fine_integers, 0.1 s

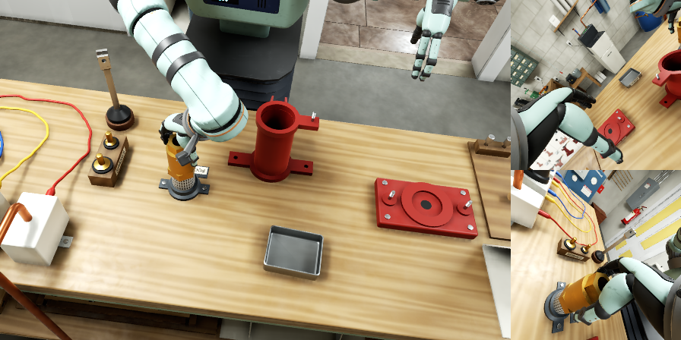R 552 -44 135, -1 0 -100, -59 -81 0, 64, tips 13 1 105, 18 78 105, 3 78 105. L 387 366 309, 0 0 -100, -100 0 0, 81, tips 13 10 103, 18 -89 104, 3 -89 105. Base. Camera 1055 132 803, -59 -3 -81, -14 99 7
55163,-4421,13457,29828,-9750,-66,6441,1265,69,10452,1773,7770,10542,350,7770,10531,38671,36619,30934,22189,-22216,-3,8060,1266,1027,10332,1784,-8898,10428,344,-8947,10526,0,0,0

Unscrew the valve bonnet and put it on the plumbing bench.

55088,-4581,13621,29830,-9749,-69,6448,1278,118,10399,1766,7774,10523,350,7718,10530,38654,36616,30942,22184,-22211,0,8060,1265,1026,10333,1784,-8897,10428,344,-8946,10526,-13,-12,2
